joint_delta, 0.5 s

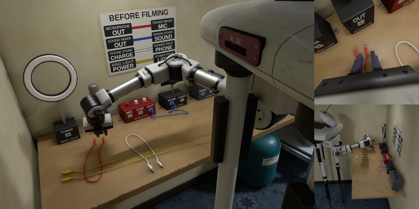R joints -31 102 -105 87 -107 87 -69, 530 557 58, 52 6 -85, 13 -99 1, 25. Torso joints 633. Base. Camera -315 352 583, 90 -5 -44, -9 -99 -7

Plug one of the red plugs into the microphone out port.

R499489490491488486501500 B500500500
